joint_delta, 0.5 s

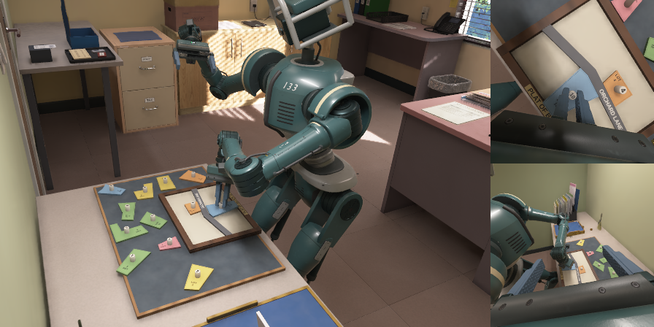R joints 10 60 38 126 -45 87 -35, 296 -256 434, 21 91 -35, 97 -17 15, 110. L joints 70 6 -102 110 -122 102 151, 311 3 53, 22 25 -94, 69 -73 -3, 14. Torso joints 370. Base. Camera 787 1065 838, -41 -78 -48, -89 45 4

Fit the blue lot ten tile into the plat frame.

L497499485509471499519494 B500500500
